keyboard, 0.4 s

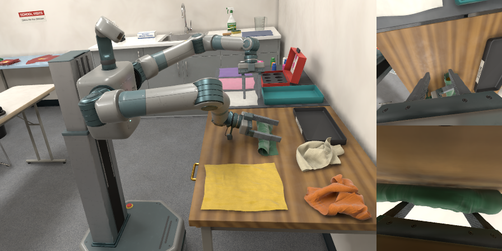R 340 640 1251, 95 28 -14, 17 -9 98, 128. L 273 557 1489, -5 93 -37, 99 0 -14, 60. Base. Camera 1497, -4 42 91, 100 9 0

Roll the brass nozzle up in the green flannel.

R> d2
